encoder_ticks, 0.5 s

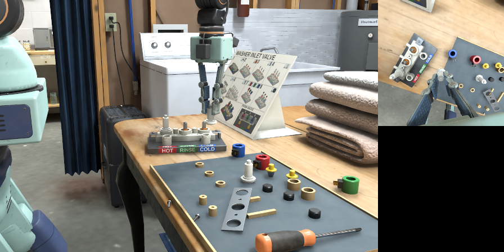R joints -1 38 24 101 -20 46 -4, 507 164 910, 0 0 -100, 63 -78 0, 18. Torso joints 374. Camera 160 -765 1112, 28 93 -25, 96 -29 0
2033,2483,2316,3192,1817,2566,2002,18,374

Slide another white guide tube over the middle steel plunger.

1892,2519,2331,3129,1802,2596,2147,14,374
